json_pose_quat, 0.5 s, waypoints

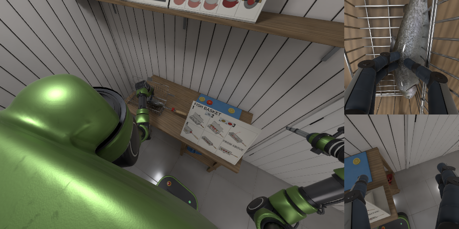R 626 -320 1242, 66 -11 -74, -17 -99 0, 126, tips 0 -75 146, 12 74 147, -12 74 147. L 530 630 959, -1 12 -99, 99 11 0, 8, tips 0 13 144, 12 -11 146, -12 -14 147. Base. Camera 90 43 1733, 46 35 -82, 60 -80 0
{"right": {"position": [0.626, -0.320, 1.242], "rotation": [0.030, 0.930, -0.079, 0.357], "gripper": 0.126, "thumb": [0.000, -0.075, 0.146], "index": [0.012, 0.074, 0.147], "middle": [-0.012, 0.074, 0.147]}, "left": {"position": [0.530, 0.630, 0.959], "rotation": [0.045, -0.665, -0.744, -0.042], "gripper": 0.008, "thumb": [0.000, 0.013, 0.144], "index": [0.012, -0.011, 0.146], "middle": [-0.012, -0.014, 0.147]}, "base": [0.000, 0.000, 0.000]}

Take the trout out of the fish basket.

{"right": {"position": [0.626, -0.319, 1.242]}, "left": {"position": [0.534, 0.631, 0.973], "rotation": [0.046, -0.668, -0.742, -0.040], "gripper": 0.047, "thumb": [0.000, 0.037, 0.145], "index": [0.012, -0.028, 0.147], "middle": [-0.012, -0.029, 0.147]}}
